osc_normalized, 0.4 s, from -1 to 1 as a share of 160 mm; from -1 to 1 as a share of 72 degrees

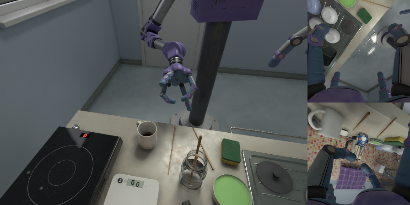R 562 -350 945, 91 -7 -41, 27 86 44, 24, tips 0 -22 163, 146 0 158, 0 21 162, -146 0 158. L 736 -39 1190, 0 0 -100, -41 -91 0, 195, tips 0 110 179, 110 0 179, 0 -110 179, -110 0 179. Camera 1048 -476 1406, -73 3 -68, 7 100 -3

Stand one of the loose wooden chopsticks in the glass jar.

[0.103, -0.093, -0.455, -0.151, 0.274, 0.027, 0.76, 0.000, 0.000, 0.000, 0.000, 0.000, 0.000, 0.000, 0.000, 0.000, 0.000, 0.000, 0.000, 0.000, 0.000, 0.000, 0.000, 0.000, 0.000, -1.00, 0.000, 0.000, 0.000, 0.000, 0.000, 0.000, 0.000, 0.000, 0.000, 0.000, 0.000, 0.000]
